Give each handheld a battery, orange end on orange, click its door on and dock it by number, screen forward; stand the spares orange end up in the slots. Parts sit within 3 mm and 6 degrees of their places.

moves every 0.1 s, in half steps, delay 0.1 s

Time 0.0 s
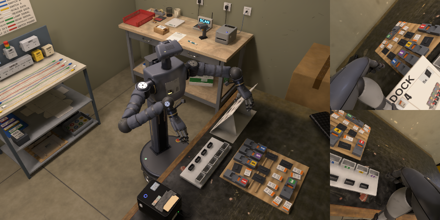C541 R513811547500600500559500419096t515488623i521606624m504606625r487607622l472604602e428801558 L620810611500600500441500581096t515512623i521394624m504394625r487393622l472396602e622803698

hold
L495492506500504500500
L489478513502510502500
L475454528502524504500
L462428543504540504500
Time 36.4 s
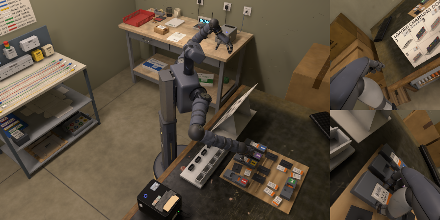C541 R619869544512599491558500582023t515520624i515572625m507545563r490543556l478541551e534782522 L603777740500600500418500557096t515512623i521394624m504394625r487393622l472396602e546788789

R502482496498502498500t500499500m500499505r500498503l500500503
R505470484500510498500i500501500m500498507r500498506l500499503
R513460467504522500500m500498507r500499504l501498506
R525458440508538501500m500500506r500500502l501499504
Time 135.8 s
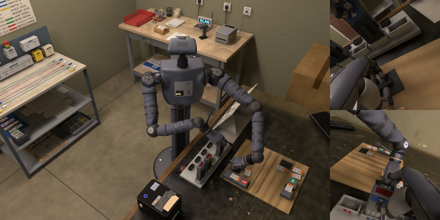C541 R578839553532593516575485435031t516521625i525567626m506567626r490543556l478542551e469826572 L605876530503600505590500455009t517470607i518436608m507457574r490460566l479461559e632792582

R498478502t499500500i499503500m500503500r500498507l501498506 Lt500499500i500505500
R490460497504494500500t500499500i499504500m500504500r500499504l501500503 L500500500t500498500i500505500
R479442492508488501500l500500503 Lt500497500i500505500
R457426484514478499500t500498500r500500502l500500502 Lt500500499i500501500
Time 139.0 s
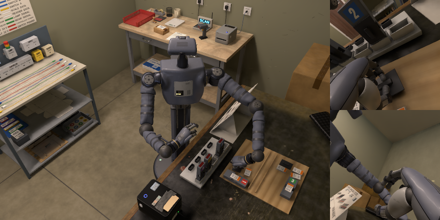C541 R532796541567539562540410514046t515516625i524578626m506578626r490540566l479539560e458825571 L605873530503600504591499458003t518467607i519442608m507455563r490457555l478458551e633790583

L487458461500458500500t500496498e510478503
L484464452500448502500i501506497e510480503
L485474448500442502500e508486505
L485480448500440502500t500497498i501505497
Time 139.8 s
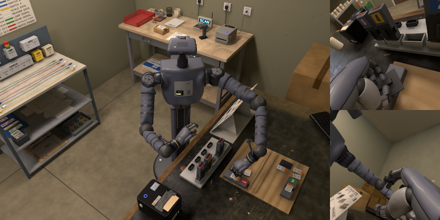C541 R532796541567540562540410514046t515516625i524578626m506578626r490540566l479539560e458825571 L599860510498600505595500530004t518467606i518442608m507455563r490457556l478458551e636784584

L483492448498442502500e497480490
L484496452498448500500
L485498461500454500500
L490500473500468500500
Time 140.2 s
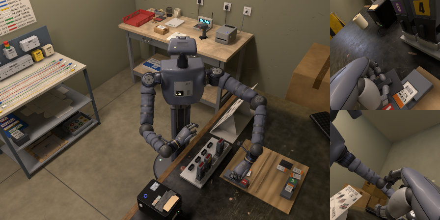C541 R532796541567540562540410514046t515516625i524578626m506578626r490540566l479539560e458825571 L595858499496600503575501566004t518467606i518442608m507455564r490457557l478458552e636780582

L495500484498480500500
R500500500
L500500498
hold
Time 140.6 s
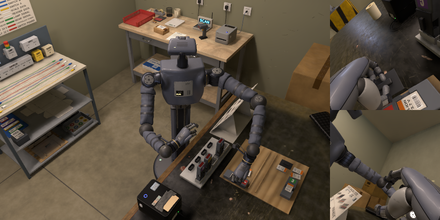C541 R532796541567540562540410514046t515516625i524578626m506578626r490540566l479539560e457825571 L594858495495600502562501578004t518467606i518442608m507455564r490457557l478458552e634778581

hold
L501504508500498500500
L502512518
L507520531
L510526541
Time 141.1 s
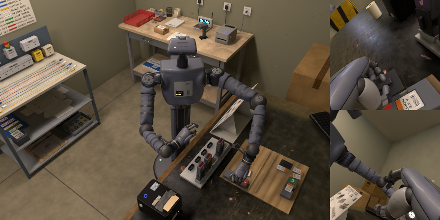C541 R532796541568539562540410514046t515516625i524578626m506578626r490540566l479539560e458825570 L594859497495600502562501579004t518467606i518442608m507455564r490457557l478458552e635778582

L512528545
L510530543500500502500e518502522
L507528533e513504517
L504524518
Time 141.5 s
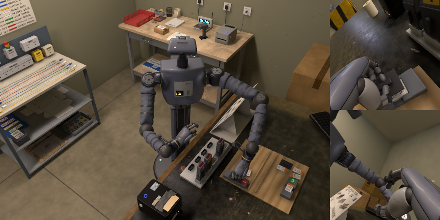C541 R532796541567540562540410514046t515516625i524578626m506578626r490540566l479539560e458825571 L597865506495600502562502579004t518467606i518442608m507455564r490457557l478458552e640779587

L501518508
L500512502
L500506500500498500500
hold
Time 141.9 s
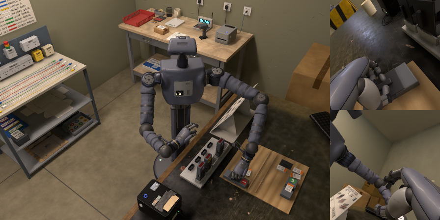C541 R532796541567540562540410514046t515516625i524578626m506578626r490540566l479539560e458825571 L597869508494600502562502579004t518467606i518442608m507455564r490457557l478458552e640781588

hold
hold
L500510502
L500516502
L500520502
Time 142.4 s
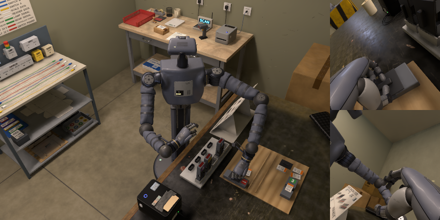C541 R532796541567540562540410514046t515516625i524578626m506578626r490540566l479539560e458825571 L597869508494600501561502579004t518467606i518442608m507455564r490457557l478458552e640781588

L500522502
L500522502
Lt499498500r500500501l501501500
hold
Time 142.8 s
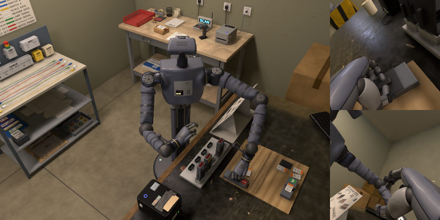C541 R532796542568540562540410514046t515516625i524578626m506578626r490540566l479539560e458824571 L597870508494600501561503579004t518467605i518441607m507455564r490457557l478458552e640782588

L498520500t500497499i501505499
hold
Lt500495498i501507498m500501501l500500501
R501502494 Lt501490496i502511495m500501502
L498518502t501484492i503516491m500500501
L498510502i503517491m500500499r500500499l500500499
L498498502502502498500m500499498
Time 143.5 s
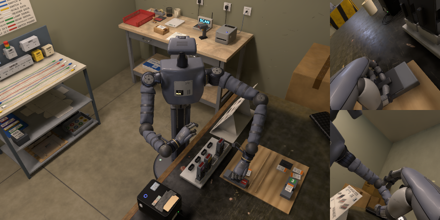C541 R532796542567540562540410514046t515516625i524578626m506578626r490540566l479539560e457825571 L597870508494600501561503579003t518467605i519442607m507456565r490457558l478459553e640782588

L496474502l500499499
L495446506498504500500
L491414511492512501500e524458524
L482398522488522501500e527456533
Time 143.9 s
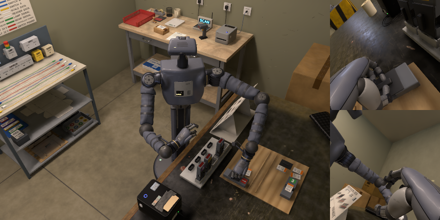C541 R532796541568539562540410514046t515516625i524578626m506578626r490540566l479539560e457825571 L597865508495600501562502578003t518467607i519442609m507455563r490457557l478458551e642778589

L471392532482534500500e529462539
L464394539478544500500
L460402545476550500500
L458408544474552500500
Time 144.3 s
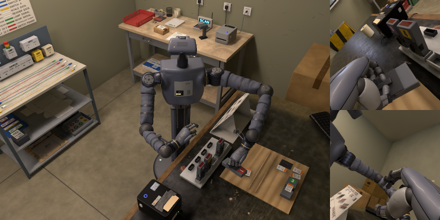C541 R532796541567539562540410514046t515516625i524578626m506578626r490540566l479539560e457825571 L591844514494599490578511561003t518467607i519442609m507455563r490457557l478458551e648771598

L455422548472554501500
L455432550472556501500
L455438548472556501500
L455442548472556501500e505494510
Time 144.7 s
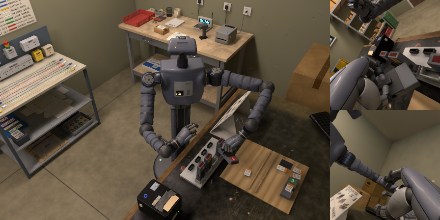C541 R532796541567540562540410514046t515516625i524578626m506578626r490540566l479539560e457825570 L582827523487596474595519524003t518467607i519442609m507455563r490457557l478458551e652770606

L455448548472556501500
L455450548472556501500
L455454548472556501500
L455458548472558499500
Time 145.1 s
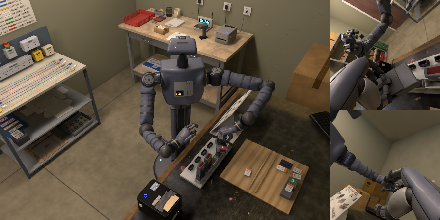C541 R532796541567539562540410514046t515516625i524578626m506578626r490540566l479539560e457825571 L572815533474589462596520480003t518467607i519442609m507455563r490457557l478458551e653770608

L456464546472556499500
L458472544472556501500e492494479
L458486546472556501500
L458498544472554499500
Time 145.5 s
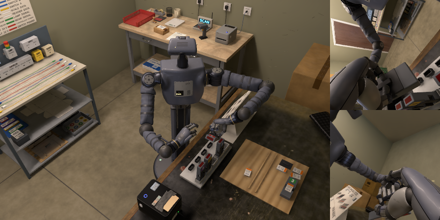C541 R532796541567540562540410514046t515516625i524578626m506578626r490540566l479539560e457825571 L562807543457580458579511439003t518467607i519442609m507455563r490457557l478458551e652769605

L460510541474550500500
L467514535478544500500
L476514526486532501500
L485508515492518501500
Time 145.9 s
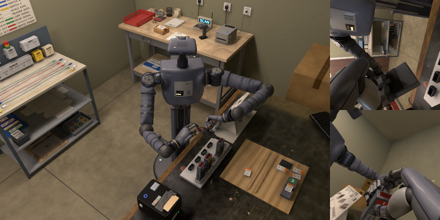C541 R532796541567540562540410514046t515516625i524578626m506578626r490540566l479539560e457825570 L554808552442572462551496414003t518467607i519442609m507455563r490457557l478458551e649771600

L493502507496508502500
hold
hold
hold
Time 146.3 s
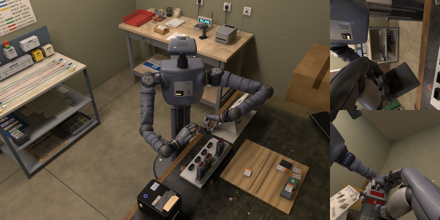C541 R532796541567540562540410514046t515516625i524578626m506578626r490540566l479539560e457825570 L551810554438570465543493410003t518467607i519442609m507455563r490457557l478458551e648772598

R506502505500498498500
R513506511500498496500
R520512518501498494500
R524514522499498494500
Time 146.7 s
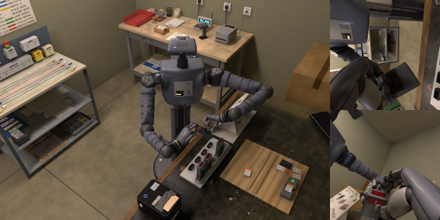C541 R533797543568538563538409514046t515516625i524578626m506578626r490540566l479539560e459825571 L551810554438570465544493410003t518467607i519442609m507455563r490457557l478458551e648772598

R524512522498498496500
R520510520t500505500i500495500m500495500
R513508513i500494500m500494500 Lt502483490i504517488r499499499
R507504509t500505500i500494500m500494500
